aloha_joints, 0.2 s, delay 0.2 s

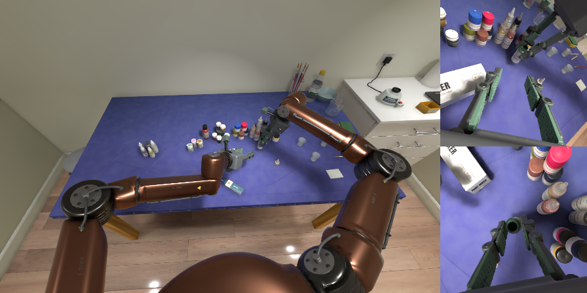R joints 50 85 -32 96 100 -80 145, 642 -481 79, 17 26 -95, 85 -53 1, 28. L joints 100 20 -91 99 34 -34 -94, 588 -343 118, 34 -75 -57, -80 -55 25, 50. Torso joints 240. Camera 190 -32 781, 57 -26 -78, -41 -91 0
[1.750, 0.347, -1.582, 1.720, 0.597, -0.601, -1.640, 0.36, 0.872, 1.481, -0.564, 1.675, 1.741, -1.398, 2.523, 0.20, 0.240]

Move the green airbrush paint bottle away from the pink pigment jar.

[1.719, 0.302, -1.635, 1.628, 0.375, -0.505, -1.777, 0.36, 0.864, 1.482, -0.562, 1.687, 1.746, -1.392, 2.530, 0.17, 0.240]
